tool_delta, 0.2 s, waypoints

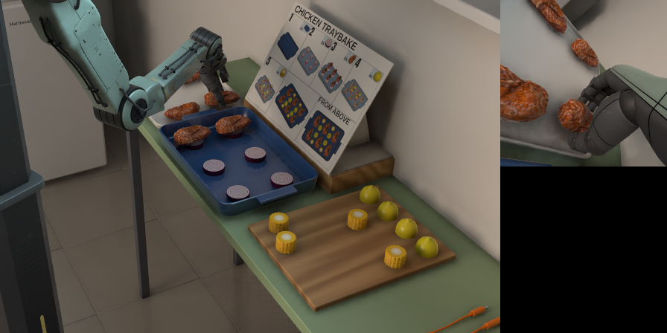R -64 1015 1845, 33 94 8, -23 0 97, 50, tips 20 22 149, 31 91 149, 8 90 150, -13 48 76. Base. Camera 1900, 1 56 83, 100 -2 0

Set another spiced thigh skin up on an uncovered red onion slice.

R492491471500501499486t501510499i499492500m499494499r500500498 B500500500
